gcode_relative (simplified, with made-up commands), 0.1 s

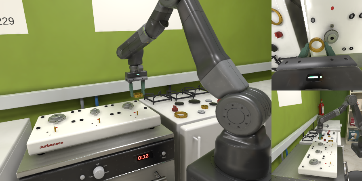R 601 -10 983, 0 -1 -100, 26 97 -1, 53. Base. Camera -159 528 1215, 80 -56 -23, -58 -81 -7

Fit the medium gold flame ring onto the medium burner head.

G91 G1 X1.8 Y16.9 Z-2.7 A0.0 B0.0 C0.0 S43.6
